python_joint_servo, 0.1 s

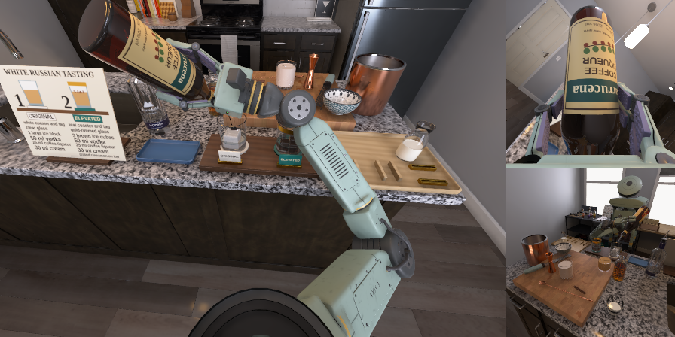R joints 54 66 -55 123 138 -37 96, 620 196 284, 2 97 25, 69 -20 70, 77. Torso joints 609. Base. Head 5 45. Camera 238 7 427, 70 6 -71, 9 -100 0
arm.servo_j([0.948, 1.152, -0.954, 2.147, 2.408, -0.649, 1.676])
arm.gripper.move(0.077)
torso.move(0.609)
base.move(0.000, 0.000, 0.000)
head.move(0.088, 0.784)

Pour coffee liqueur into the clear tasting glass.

arm.servo_j([0.945, 1.154, -0.951, 2.144, 2.413, -0.637, 1.687])
arm.gripper.move(0.064)
